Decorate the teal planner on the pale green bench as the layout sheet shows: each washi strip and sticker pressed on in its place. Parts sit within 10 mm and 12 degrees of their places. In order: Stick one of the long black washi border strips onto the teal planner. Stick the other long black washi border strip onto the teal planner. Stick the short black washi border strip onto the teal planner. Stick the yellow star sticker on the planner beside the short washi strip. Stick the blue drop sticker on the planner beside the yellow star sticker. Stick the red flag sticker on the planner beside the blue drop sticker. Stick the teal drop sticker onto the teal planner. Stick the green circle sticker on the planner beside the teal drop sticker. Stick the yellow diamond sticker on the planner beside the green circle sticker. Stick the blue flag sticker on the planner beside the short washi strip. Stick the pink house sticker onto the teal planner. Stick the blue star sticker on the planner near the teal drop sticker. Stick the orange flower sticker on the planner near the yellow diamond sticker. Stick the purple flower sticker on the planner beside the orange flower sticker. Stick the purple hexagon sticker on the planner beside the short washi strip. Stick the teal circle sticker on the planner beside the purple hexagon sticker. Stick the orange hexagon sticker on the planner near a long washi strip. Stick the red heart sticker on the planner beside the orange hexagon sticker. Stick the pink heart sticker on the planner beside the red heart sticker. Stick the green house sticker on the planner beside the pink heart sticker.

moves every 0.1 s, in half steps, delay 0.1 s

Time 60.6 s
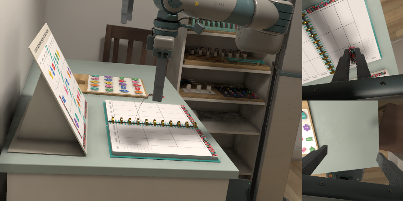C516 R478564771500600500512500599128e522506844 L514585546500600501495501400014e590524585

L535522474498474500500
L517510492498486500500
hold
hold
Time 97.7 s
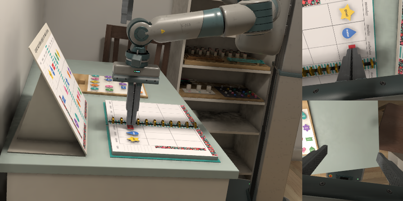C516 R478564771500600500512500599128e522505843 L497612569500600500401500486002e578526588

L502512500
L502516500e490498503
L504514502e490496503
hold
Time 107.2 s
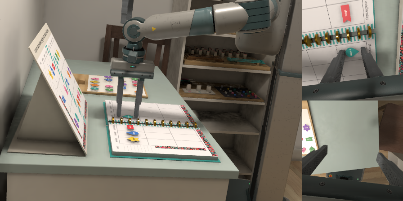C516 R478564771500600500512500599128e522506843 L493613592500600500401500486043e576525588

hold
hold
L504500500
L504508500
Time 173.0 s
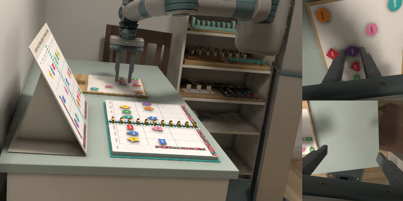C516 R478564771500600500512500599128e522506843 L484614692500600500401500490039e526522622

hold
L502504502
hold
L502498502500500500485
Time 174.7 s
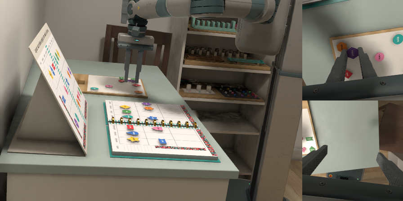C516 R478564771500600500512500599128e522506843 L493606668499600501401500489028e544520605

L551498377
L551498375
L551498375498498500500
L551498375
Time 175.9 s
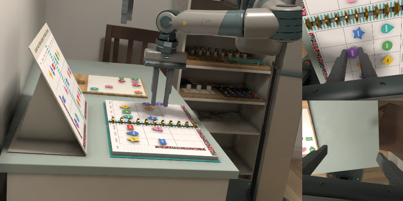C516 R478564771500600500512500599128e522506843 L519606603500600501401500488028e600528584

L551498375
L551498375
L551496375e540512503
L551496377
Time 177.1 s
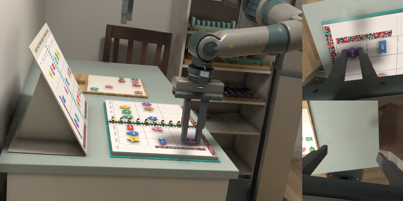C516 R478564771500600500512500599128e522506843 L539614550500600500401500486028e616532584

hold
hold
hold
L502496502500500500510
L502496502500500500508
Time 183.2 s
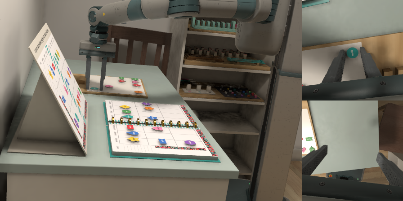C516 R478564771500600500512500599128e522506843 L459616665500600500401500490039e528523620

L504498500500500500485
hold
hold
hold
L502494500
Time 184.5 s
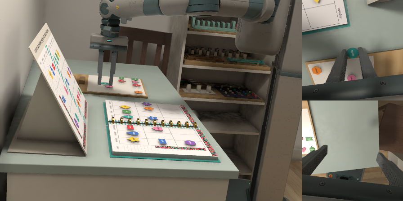C516 R478563771500600500512500599128e522506843 L471606649500600500401500489029e541519607

L583498395
L583498395500498500500
L585498395
L585498395
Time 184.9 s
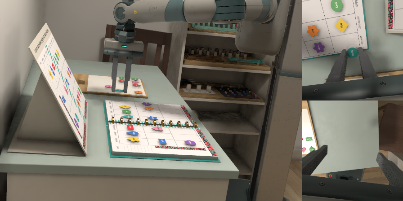C516 R478564771500600500512500599128e522506843 L485606630499600500401500488029e559522596

L585498395
L583496395
L583496395498498498500
L585498393
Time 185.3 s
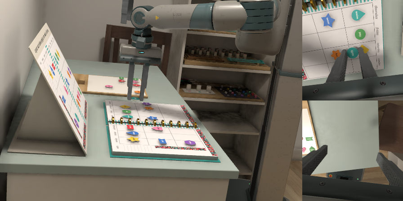C516 R478564771500600500512500599128e522506843 L499606612499600501401499488029e579525588

L585498395
L585498393e594518489
L583496395e588522492
L583498395
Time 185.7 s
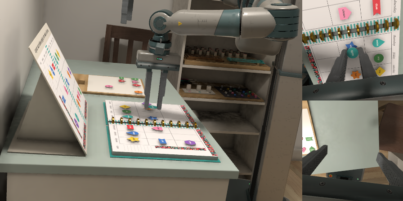C516 R478564771500600500512500599128e522506843 L514606593500600500401500487029e596527584

L583498395498498500500
L585500395
L583506397
L578516403e554516505
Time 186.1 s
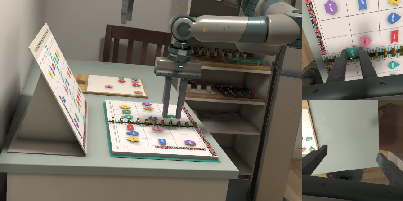C516 R478564771500600500512500599128e522506843 L528606575500600500401500487029e611531584

L559530427
L538542456
L516538482
L507524495
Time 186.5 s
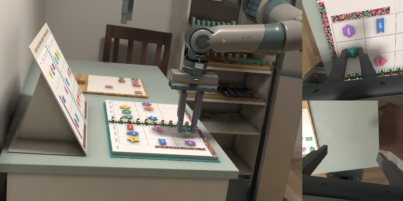C516 R478563771500600500512500599128e522506843 L537612563500600500401500486029e619533585

L502510500
hold
hold
hold
L502496502500498502510
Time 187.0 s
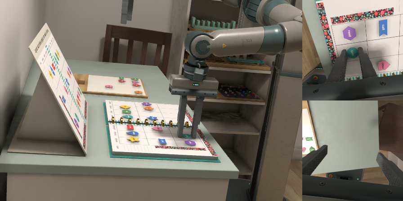C516 R478564771500600500512500599128e522506843 L538615562500600500401500487029e619533584

L502496502500498500508
L502496502500500500500
hold
L502496500
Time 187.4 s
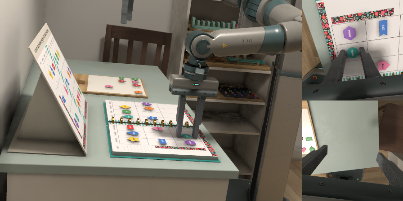C516 R478564771500600500512500599128e522506843 L538615562500600500401500486037e619533585

L502490500
L502482500
L504480502
L504484502500500500470
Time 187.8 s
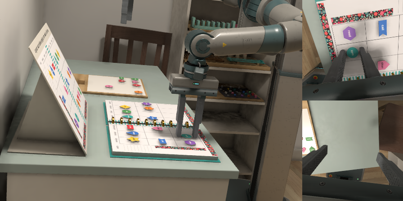C516 R478564771500600500512500599128e522506843 L537614562500600500401500486037e619533584

L504490502
hold
L502498502
L502504502
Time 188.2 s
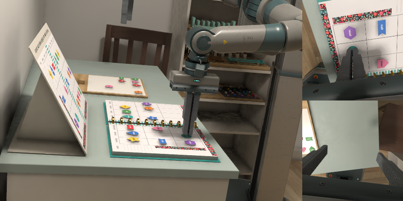C516 R478564771500600500512500599128e522506843 L538612562500600500401500486003e619533585

L502512502
L502516502
L502512500
L502506500
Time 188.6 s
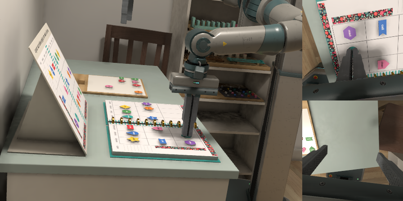C516 R478564771500600500512500599128e522506843 L538614562500600500401500486003e619533584

hold
hold
L499484506
L496466520
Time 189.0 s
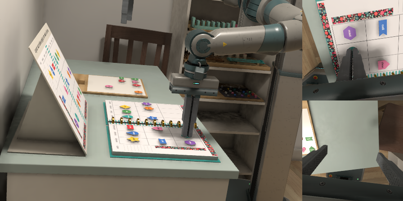C516 R478564771500600500512500599128e522506843 L538614562500600500401500486003e619532584

L483454554e496500500
L473456589e488500499
L462470616500502500500e476498497
L456484628500502500535e460496497
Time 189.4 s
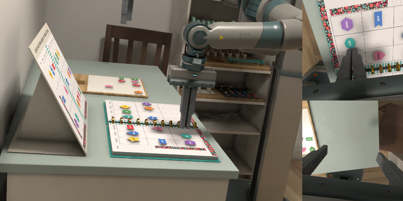C516 R478564771500600500512500599128e522506843 L535608569500600500401500486003e619533584

L456496632
L456498632
L458500632
L458498634
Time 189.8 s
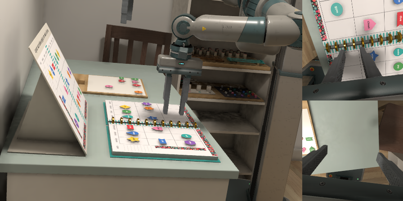C516 R478564771500600500512500599128e522506843 L527607591500600499401500487038e612531584

L456498634502502500500
L456498632
L458498632
L458498632
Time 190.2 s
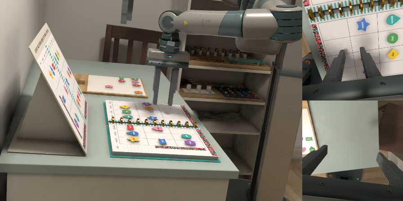C516 R478564771500600500512500599128e522506843 L519607614500600499401500488038e598528584

L458496632
L456496632502502500500
L456496632e378480540
L456498634e373478547
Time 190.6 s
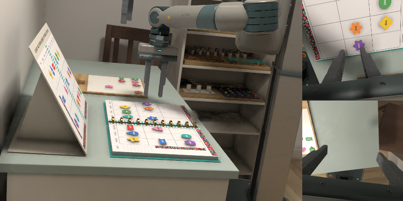C516 R478564771500600500512500599128e522506843 L512607636500600499401500488038e579525588

L458500632e375478553
L458504628e378482560
L465514607
L474526579
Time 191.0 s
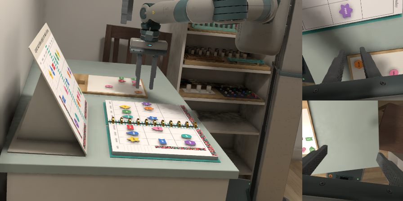C516 R478564771500600500512500599128e522506843 L504607659500600499401500489038e558521596

L489524545502502502500
L495512522
hold
hold
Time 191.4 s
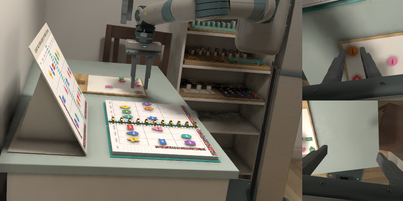C516 R478564771500600500512500599128e522506843 L500611669500600500401500489038e548521602

L502496502500500500500
L502500500
L502510500
L504522502
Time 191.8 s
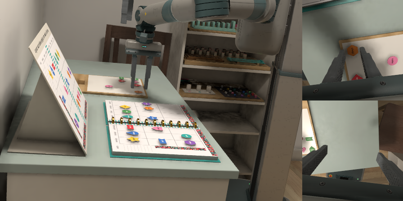C516 R478564771500600500512500599128e522506843 L500611669500600500401500489038e548521602

L504524502
L502520502
hold
hold
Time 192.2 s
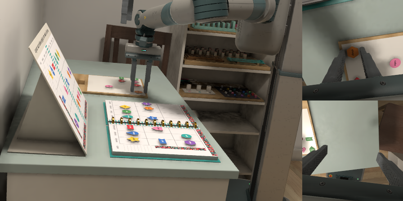C516 R478564771500600500512500599128e522506843 L500615669500600500401500490038e547523603

hold
L502498500500500500485
hold
hold
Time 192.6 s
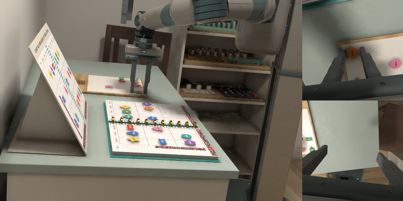C516 R478564771500600500512500599128e522506843 L500616669500600500401500490029e547523603

hold
L502494500
L504478498
L507458493
L520448464
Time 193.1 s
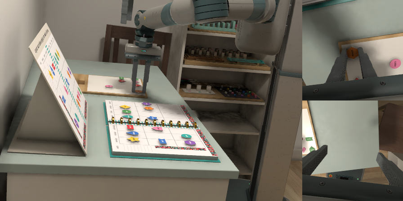C516 R478564771500600500512500599128e522506843 L500614669500600500401500489028e547523603

L534450432500498500500
L548464403
L554480390
L556492384
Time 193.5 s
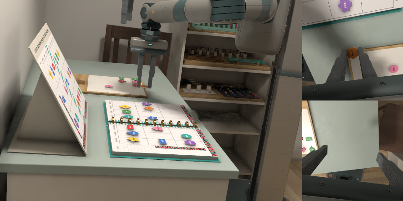C516 R478564771500600500512500599128e522506843 L506607657500600501401500489028e559522596

L554496384498498500500
L554496384
L556498384
L556498384
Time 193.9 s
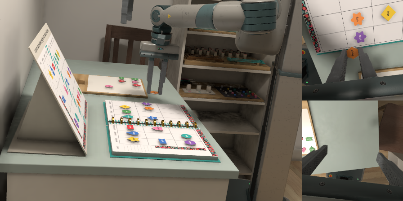C516 R478564771500600500512500599128e522506843 L515606637500600501401500488028e580525587

L557498382e610524487
L557498382498498500500e604528490
L556500384
L556508386
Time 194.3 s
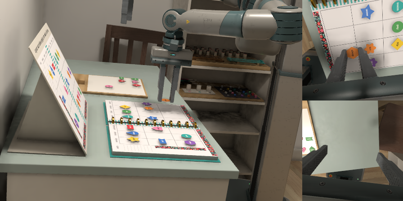C516 R478564771500600500512500599128e522506843 L524606616500600501401500487028e601529584

L551516393
L538532420498498500500
L524540453e520510502
L513538479
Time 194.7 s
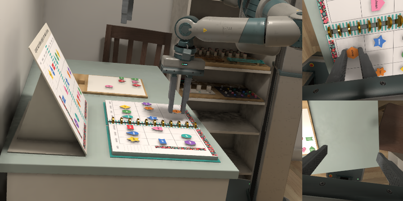C516 R478563771500600500512500599128e522506843 L532610599500600501401500486028e615532584

L503524494
L502510500
hold
hold
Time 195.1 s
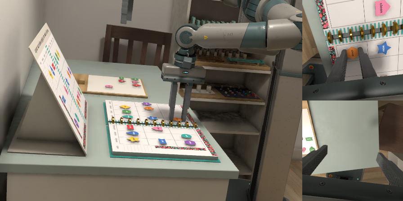C516 R478564771500600500512500599128e522506843 L533615597500600500401500486028e616533584

hold
hold
L502498502500500500510
L502498502500500500508
hold
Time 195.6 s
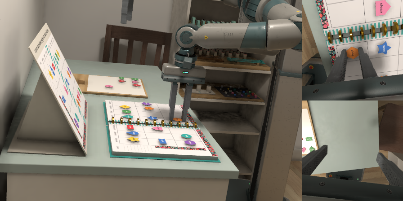C516 R478564771500600500512500599128e522506843 L533615597500600500401500486039e616533584

hold
L502492500
L502484500
L502480502
L502482502
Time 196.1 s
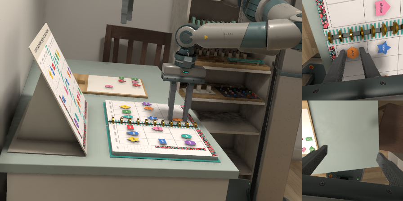C516 R478564771500600500512500599128e522506843 L533614597500600500401500486036e616533584

L502486502500500500470
hold
L502496502
L502502502
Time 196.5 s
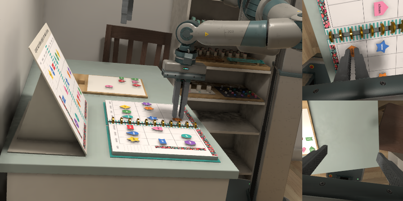C516 R478564771500600500512500599128e522506843 L533612597500600500401500486003e616532584

L502508502
L502516500
L504516500
hold
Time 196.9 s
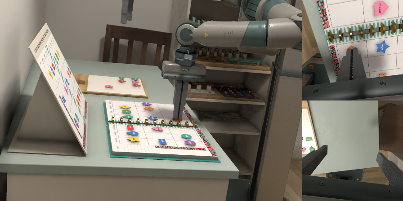C516 R478564771500600500512500599128e522506843 L532613597500600500401500486003e616532584

hold
hold
L501486506
L496468516
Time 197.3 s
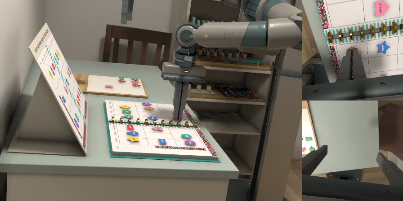C516 R478564771500600500512500599128e522506843 L533614597500600500401500486003e616532584

L480456546
L466456579
L455470605500502500500
L450484617500502500537
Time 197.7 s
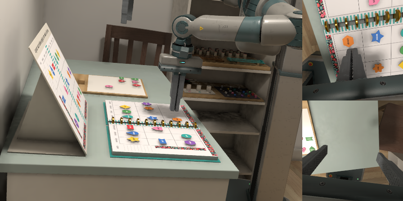C516 R478563771500600500512500599128e522506843 L529608606500600500401500486003e612531584

L447494621
L447498621
L447498621
L447498621
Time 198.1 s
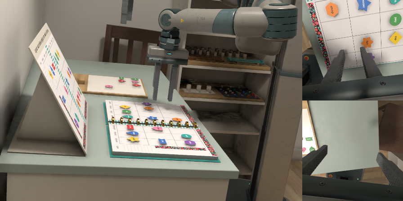C516 R478564771500600500512500599128e522506843 L519607626500600499401500487040e595527584

Re498500496 L447496621502502500500e373474531
L447496621
L447496621
L447498621
